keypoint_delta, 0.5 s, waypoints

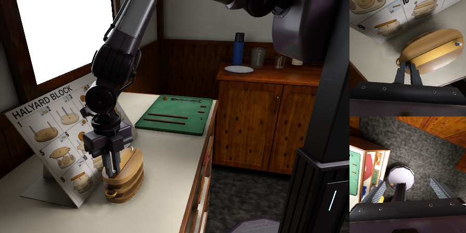R 559 129 1268, 0 100 0, 98 0 18, 110. L -165 411 545, 0 100 1, 72 -1 69, 12. Base. Camera 1371, 0 42 91, 100 0 0

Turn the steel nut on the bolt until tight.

R500500499 L500499500495501471504500529 B500500500
